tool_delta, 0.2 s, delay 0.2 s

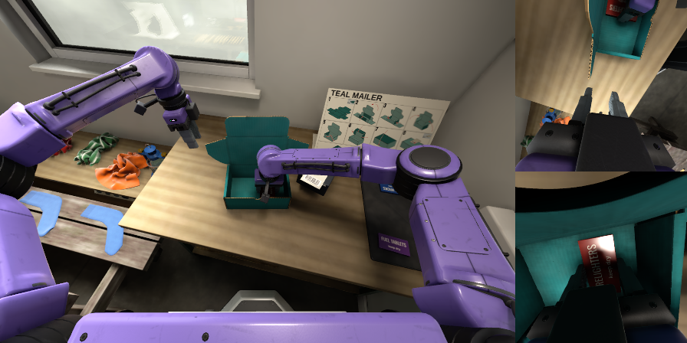R 38 614 394, -1 98 17, 100 1 0, 57. L -196 397 434, 13 99 -1, 0 -2 -100, 33. Base. Head 0 52. Camera 635, 0 79 61, 100 0 0

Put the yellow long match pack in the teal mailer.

R500500499500500500515 L500500500 B500500500
